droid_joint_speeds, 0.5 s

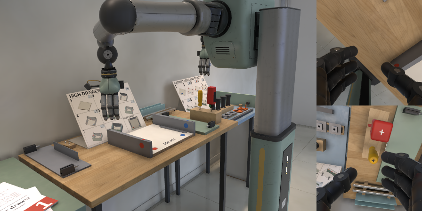R joints 127 66 -129 121 -79 10 36, 430 -362 310, 1 0 -100, -26 96 0, 36, tips 0 -27 145, 23 26 146, 0 26 146, -23 26 146. L joints 104 88 -111 123 -84 -3 -99, 361 441 240, 0 0 -100, 72 -70 0, 34, tips 0 27 145, 23 -25 147, 0 -25 147, -23 -25 146. Torso joints 849. Base. Camera -462 1073 521, 65 -72 -24, -75 -67 -4

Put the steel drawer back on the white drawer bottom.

[-0.01, -0.03, 0.01, -0.01, 0.01, 0.01, 0.02, 0.71, 0.000, 0.000, 0.000, 0.000, 0.000, 0.000, 0.000, 0.000, 0.000, 0.000, 0.000, 0.000, -0.01, -0.01, -0.01, -0.04, 0.02, 0.01, -0.03, 0.73, 0.000, 0.000, 0.000, 0.000, 0.000, 0.000, 0.000, 0.000, 0.000, 0.000, 0.000, 0.000, 0.000, 0.064, 0.058, 0.181]
